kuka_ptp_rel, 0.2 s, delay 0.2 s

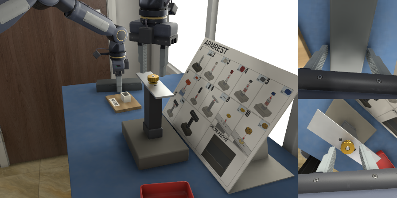R joints -26 57 1 51 -19 82 167, 585 6 234, 0 0 -100, 69 -72 0, 46. L joints 25 60 -3 54 -18 59 -28, 581 459 15, 0 0 -100, 17 99 0, 76. Torso joints 573. Base. Camera 368 -645 467, 27 87 -42, 95 -30 0

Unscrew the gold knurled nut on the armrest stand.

R: PTP_REL {A1 0.00, A2 0.13, A3 -0.04, A4 0.04, A5 0.03, A6 -0.10, A7 0.05}
R: GRIP(5.9)
L: PTP_REL {A1 -0.47, A2 -1.37, A3 0.00, A4 0.51, A5 0.06, A6 0.95, A7 0.12}
